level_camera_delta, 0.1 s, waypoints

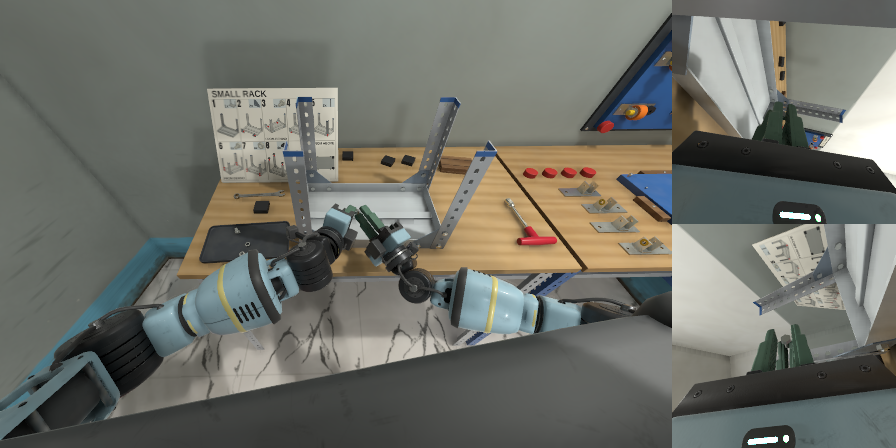R 66 449 426, -54 -24 80, -33 94 6, 21. L 35 438 422, 39 26 88, 23 -96 18, 6. Base. Head -10 49. Camera 577, 0 75 66, 100 0 0

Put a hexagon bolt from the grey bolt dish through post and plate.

R499500500500501501479 L500500499500500501494 B501500500 E499500
